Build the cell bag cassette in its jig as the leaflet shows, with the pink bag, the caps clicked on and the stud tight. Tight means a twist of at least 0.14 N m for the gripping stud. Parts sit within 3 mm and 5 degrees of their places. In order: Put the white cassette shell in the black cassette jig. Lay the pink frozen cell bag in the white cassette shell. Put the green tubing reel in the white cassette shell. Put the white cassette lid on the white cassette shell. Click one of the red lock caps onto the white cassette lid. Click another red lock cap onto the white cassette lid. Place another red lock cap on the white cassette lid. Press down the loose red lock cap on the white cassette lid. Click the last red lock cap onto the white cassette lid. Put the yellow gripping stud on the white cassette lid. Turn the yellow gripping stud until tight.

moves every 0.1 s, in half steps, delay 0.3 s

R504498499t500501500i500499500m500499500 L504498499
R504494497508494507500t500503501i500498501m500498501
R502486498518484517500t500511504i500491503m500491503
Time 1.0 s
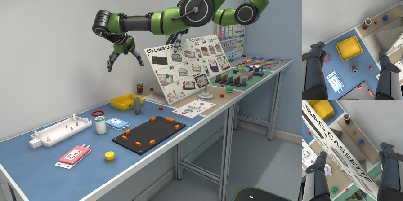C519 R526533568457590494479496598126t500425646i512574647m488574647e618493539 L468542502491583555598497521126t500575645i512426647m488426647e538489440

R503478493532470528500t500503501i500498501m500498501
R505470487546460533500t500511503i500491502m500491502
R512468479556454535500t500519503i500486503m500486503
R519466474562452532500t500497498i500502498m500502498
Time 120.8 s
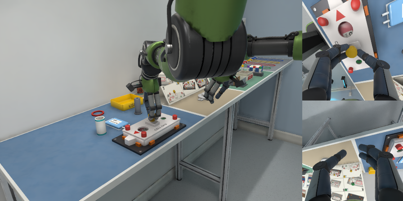C519 R558570458479593531419502441029t500476645i512522646m488523647e621503377 L495576436501600495465506593017t500517644i512483646m488483646e518505339

L500496498500474500500t500501500i500499500m500499500
L500496498500450500500t500502500i500498500m500498500
L501498496500416500500t500503500i500497500m500497500
L500498498500388500500t500504500i500496500m500496500
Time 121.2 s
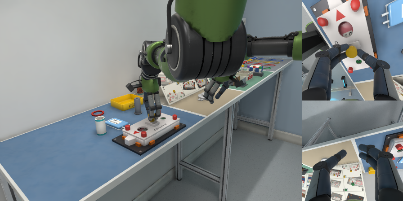C519 R558570458479593531419502441029t500476645i512522646m488523647e621503377 L495575436502600495463506593019t500518645i512483646m488482647e518505339

L500498498500368502500t500505500i500495500m500495500
L498498498501356504500t500505500
L500498500501352504500t500503500m500498500
L500498498501350504500
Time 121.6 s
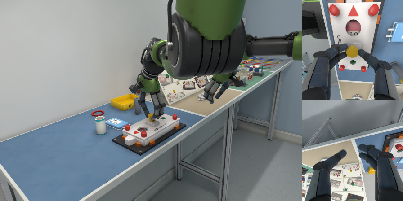C519 R558570458479593531419502441029t500476645i512522646m488523647e621503377 L495575435505600495426507567027t500522645i512479647m488478647e519504341

L500496498500350502500
L499496496498350502500
L499496496498350500500
L501498496498352500500
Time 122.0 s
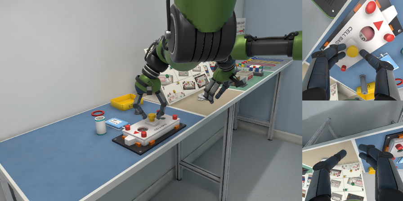C519 R558570458479593531419502441029t500476645i512522646m488523647e621503377 L495576435506600501401506492033t500526645i512476646m488476647e519501351

L501498496498352498500
L501498496498352498500
L501496496498350498500
L501496496498350498500
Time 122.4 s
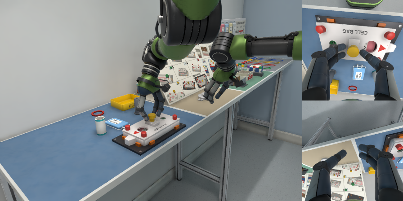C519 R558570458479593531419502441029t500476645i512522646m488523647e621503377 L495575435503600505439506421033t500526645i512476646m488476647e517494363

L501496496500350498500
L501498496500350498500
L504498497502352498500
L504498497502352498500
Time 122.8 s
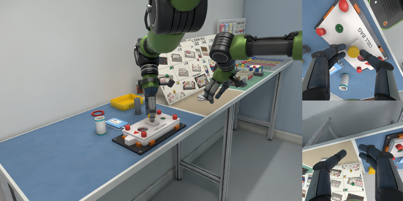C519 R558570458479593531419502441029t500476645i512522646m488523647e621503377 L495575435498600506518506402033t500526645i512476646m488476647e512489370

L502498498502350498500
L502498498502350498500
L502498498502350498500
L502498498502350498500
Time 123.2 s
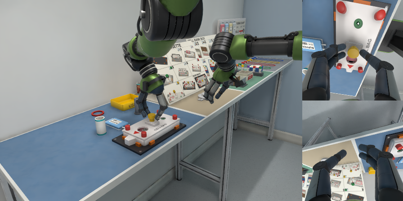C519 R558570458479593531419502441029t500476645i512522646m488523647e621503377 L495575435494600503584506446033t500526645i512476646m488476647e508492365

L502498500502350498500
L502498500502350500500
L502498500504350499500
L500498500504352501500
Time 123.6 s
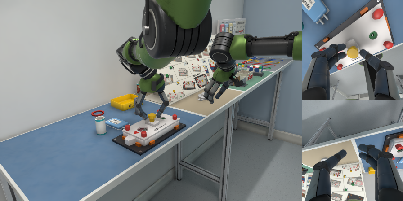C519 R558570458479593531419502441029t500476645i512522646m488523647e621503377 L495575435494600498596506526033t500526645i512476646m488476647e509498354

L500498500504356501500
L498498500505364503500
L500498502505394503500
L500498502504434501500
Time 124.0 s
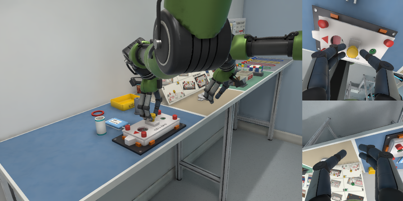C519 R558570458479593531419502441029t500476645i512522646m488523647e621503377 L495575435498600494545507589033t500526645i512476646m488476647e514503343

hold
hold
L502500498500498502500
hold
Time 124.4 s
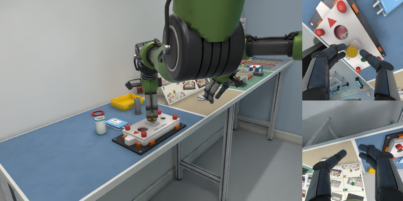C519 R558570458479593531419502441029t500476645i512522646m488523647e621503377 L495575436501600495491505599033t500526645i512476646m488476647e517505338

L502498498
hold
hold
hold
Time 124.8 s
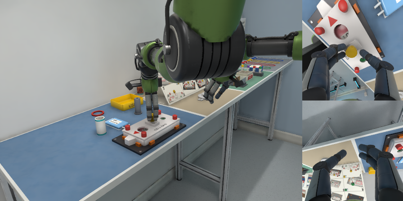C519 R558570458479593531419502441029t500476645i512522646m488523647e621503377 L495575436500600495489505599033t500526645i512476646m488476647e518505338

L499500496
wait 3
L500498498i500501500m500501500
Lt500496501i500505500m500505500
L500498500500502498500
L500498500500510498500t500496500i500505500m500505500
L502498500500520500500t500494500i500505500m500505500
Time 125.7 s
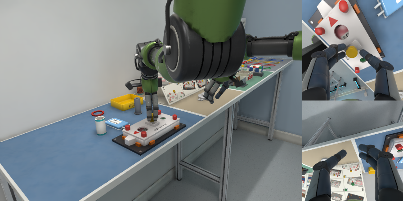C519 R558570458479593531419502441029t500476645i512522646m488523647e621503377 L495575435500600495489505599033t500526645i512476646m488476647e518505338

L502498500500542500500t500494500i500505500m500501500
L502498498500568500500i500505500
L502500498500600500500t500496498i500504498m500505498
L502500498500626500500t500488495i500510496m500512496
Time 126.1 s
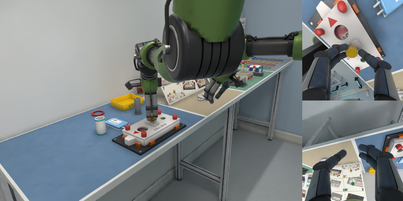C519 R558570458479593531419502441029t500476645i512522646m488523647e621503377 L495575436501600495493505600024t500521646i512481647m488480647e517505338

L502502498500644500500t500484493i500512495m500515495
L502500500502652498500t500482492i500513495m500515495
L502500498502656498500t500480491i500514495m500517494
L502500498502658498500t500479490i500515494m500518493
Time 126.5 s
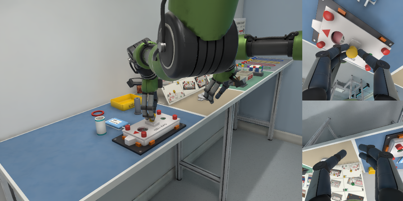C519 R558570458479593531419502441029t500476645i512522646m488523647e621503377 L495575435497600494539507592020t500519645i512484646m488482646e515504341

L501500496500658498500
L499500496498658498500
L499498496498658498500m500519493
L499498496498658498500
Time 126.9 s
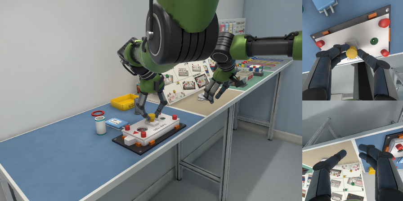C519 R558570458479593531419502441029t500476645i512522646m488523647e621503377 L495576435494600499595506531018t500518645i512485646m488482646e510500351

L499498496498658498500
L498498498498658500500
L498498498498658502500
L496500499498658502500
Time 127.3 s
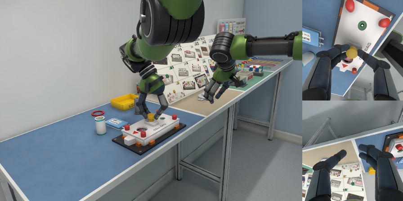C519 R558570458479593531419502441029t500476645i512522646m488523647e621503377 L496576435495600504584506447018t500518644i512485646m488483646e508493364

L496498499499658504500
L496500501499658504500
L496500501501658504500
L496500503501658504500
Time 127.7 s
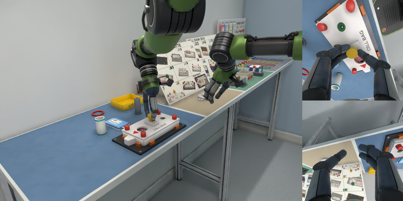C519 R558570458479593531419502441029t500476645i512522646m488523647e621503377 L496576435500600507513506401018t500519644i512486646m488483646e511489370

L496500501501658504500
L496500503501660504500
L498500502503660504500
L499500504503660504500
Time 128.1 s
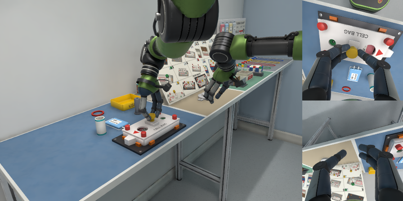C519 R558570458479593531419502441029t500476645i512522646m488523647e621503377 L495576435506600504433507426017t500518644i512486646m488483646e516494364

L501500504505658503500
L502500502505658503500
L502500502505652503500
L502500502504644501500
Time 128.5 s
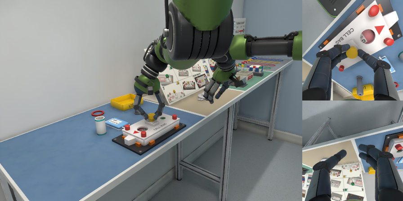C519 R558570458479593531419502441029t500476645i512522646m488523647e621503377 L495576435507600498400508504017t500518644i512486646m488483646e519501351

L501498504506614501500
L501498504506572501500
hold
hold
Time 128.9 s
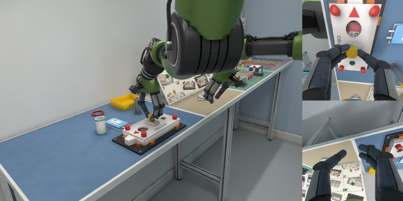C519 R558570458479593531419502441029t500476645i512522646m488523647e621503377 L495576435504600494438508578017t500518644i512486646m488483646e519504341

hold
hold
Lt500484494i500511496m500514495
L500496500500494502500t500495498i500504499m500505499
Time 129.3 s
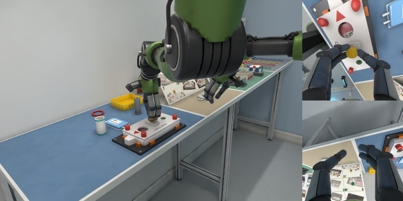C519 R558570458479593531419502441029t500476645i512522646m488523647e621503377 L495576435502600494465506593017t500518644i512485646m488482646e518505339

L500496500500474502500t500501500i500499500m500499500
L500496500500450502500t500502500i500498500m500498500
L502498498500416500500t500503500i500497500m500497500
L502498498502388500500t500504500i500496500m500496500
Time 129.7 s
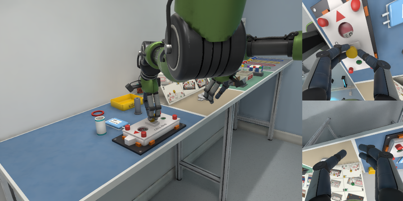C519 R558570458480593531419502441029t500476645i512522646m488523647e621503377 L495576435502600494464506593019t500519644i512485646m488482647e518505339

L500498498502368502500i500496500
L498498498501360504500
L498496500501358504500i500496500m500498500
L498496498498358502500
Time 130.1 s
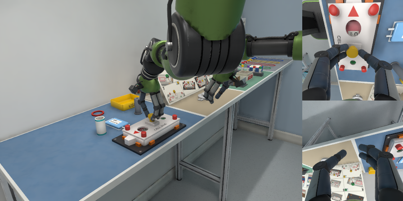C519 R558570458479593531419502441029t500476645i512522646m488523647e621503377 L495576435505600496426507567026t500523645i512481646m488478647e519504341

L500496498498358502500t500501501
L499498496498358502500i500498501
L499498496498356502500t500501501
L501498496498356500500t500501500
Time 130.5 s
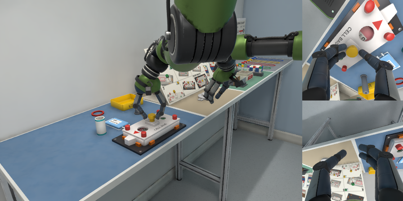C519 R558570458479593531419502441029t500476645i512522646m488523647e621503377 L495576435506600501400506495031t500524645i512477646m488476647e519501350

L501496496498358500500
L501496496498358498500
L499496496498358498500
L501496496498364498500
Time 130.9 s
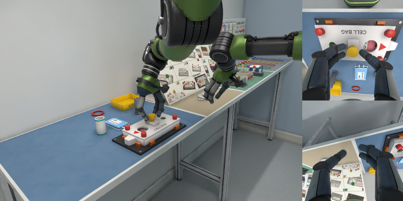C519 R558570458479593531419502441029t500476645i512522646m488523647e621503377 L495576435503600505434506425033t500525645i512476647m488476647e517495362

L501496496498402498500
hold
L499498496500478500500
hold
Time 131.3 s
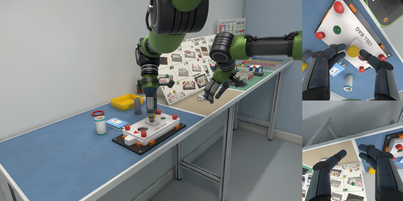C519 R558570458479593531419502441029t500476645i512522646m488523647e621503377 L495576435499600506505506400033t500526645i512476647m488476647e512489370

hold
hold
hold
L500500498500504498500t500496501i500506500m500506500
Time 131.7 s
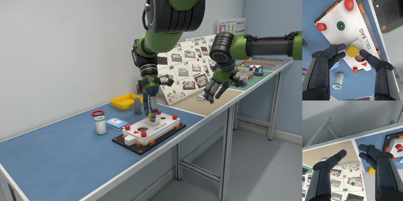C519 R558570458479593531419502441029t500476645i512522646m488523647e621503377 L495575435499600505521505402033t500526645i512476647m488476647e511489371

L500500498500506498500t500496501
L500500498500512498500t500495500i500506500
L501498496500520500500t500494500i500506500m500506500
L502498498502544500500t500499500i500506500m500506500
L500498498502570500500i500503500m500506500
L500500498502602500500t500494498i500505498m500503499
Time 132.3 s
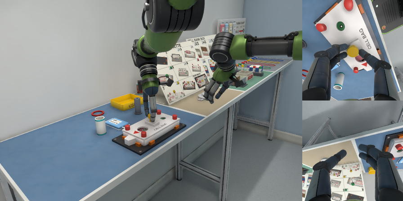C519 R558570458479593531419502441029t500476645i512522646m488523647e621503377 L495576435500600505518505402025t500522646i512481647m488481647e510488371

L500502498500628502500t500484494i500510496m500508496
L500502498500644502500t500475490i500517493m500514494
L499502496500648502500t500474488i500519492m500516493
L499500496498624502500
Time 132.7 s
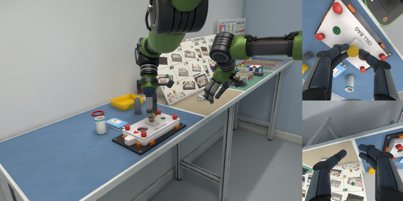C519 R558570458479593531419502441029t500476645i512522646m488523647e621503377 L495576435502600506485506401021t500522646i512483648m488485647e513489370

L499500496498594502500t500476489
L500500498500570502500m500516493
L500500498500558502500i500520492
L500498498502554502500
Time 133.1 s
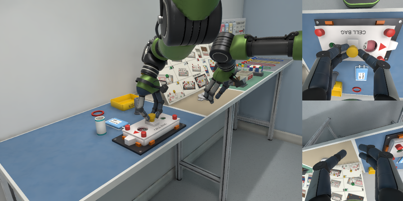C519 R558570458479593531419502441029t500476645i512522646m488523647e621503377 L495576435505600503420506440018t500519645i512483647m488485646e517495362

L500498498500552502500
L500500498500542500500
L500498498500494500500
hold
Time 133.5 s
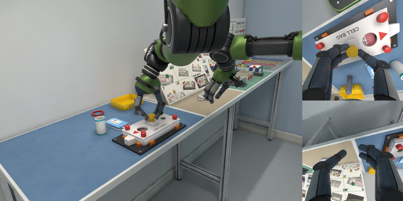C519 R558570458479593531419502441029t500476645i512522646m488523647e621503377 L495576435505600501404505472018t500519645i512483647m488485646e519498356

hold
hold
hold
L502500498502518502500
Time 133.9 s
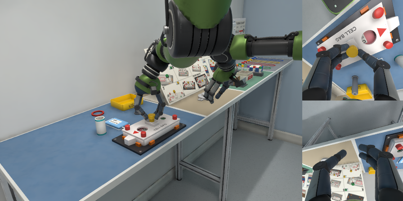C519 R558570458479593531419502441029t500476645i512522646m488523647e621503377 L495576435506600500402506480018t500519645i512483647m488485646e519499355

L502502498502532502500
L502502498502532502500
hold
hold
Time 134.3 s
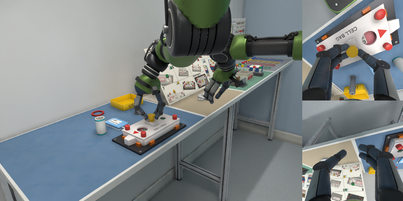C519 R558570458479593531419502441029t500476645i512522646m488523647e621503377 L495576435506600501403506478018t500519645i512483647m488485646e519499355

hold
hold
L499500496500500500500t500483493i500516494m500512496
L501498496500498500500t500494498i500506498m500504499
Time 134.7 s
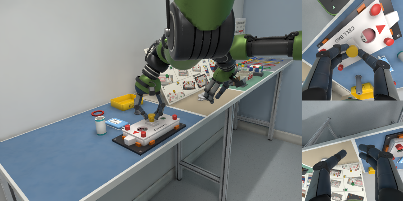C519 R558570458479593531419502441029t500476645i512522646m488523647e621503377 L495576435505600501401505491018t500519645i512483647m488486646e519500353

Lt500501500i500499500m500499500
L502496498t500502500i500498500m500498500
L502480498t500503500i500497500m500497500
L499462496502502502500t500504500i500496500m500496500
L494442489507500505500t500511500i500490500m500487500
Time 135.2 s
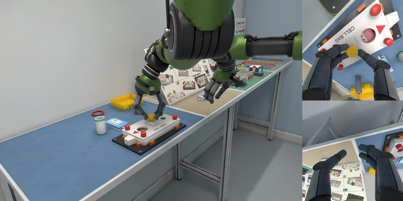C519 R558570458479593531419502441029t500476645i512522646m488523647e621503377 L495576435505600501401505490020t500520645i512482647m488485646e519500353

L485432479514496507500t500508500m500489500
L473420467523490512500t500505500i500494499
L462414455530486514500
L454408446536484517500
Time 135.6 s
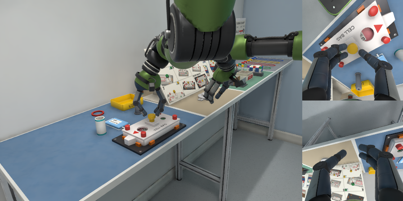C519 R558570458479593531419502441029t500476645i512522646m488523647e621503377 L495571435504600502401504491030t500525645i512477647m488480646e519501351

L453408440539484518500
L453410442539484518500
L456416448536486515500
L465432458531488512500
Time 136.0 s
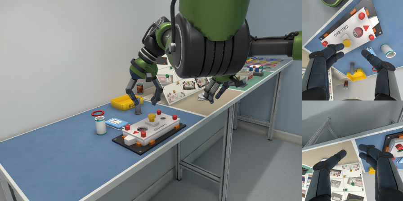C519 R558570458479593531419502441029t500476645i512522646m488523647e621503377 L490558430497599516401499485042t500530645i512471646m488472646e520505338

L475448468522492510500
L483468479516494507500
L491480488
L494488493
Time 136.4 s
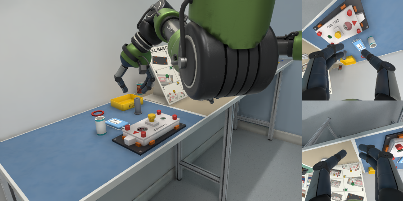C519 R558570458479593531419502441029t500476645i512522646m488523647e621503377 L482544422486593535403495476042t500530645i512471646m488471646e522508323

L499492496502500502500
L499496496
hold
hold
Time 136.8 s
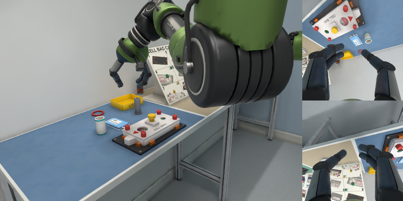C519 R558570458479593531419502441029t500476645i512522646m488523647e621503377 L480540419483590541404493474042t500530645i512471646m488471646e523508318

hold
hold
hold
hold
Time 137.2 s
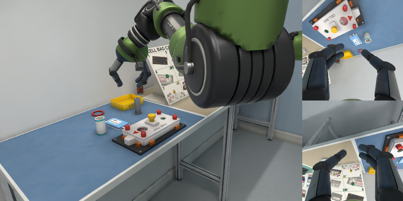C519 R558570458479593531419502441029t500476645i512522646m488523647e621503377 L480540419482589541404493474042t500530645i512471646m488471646e523508318

hold
hold
hold
hold
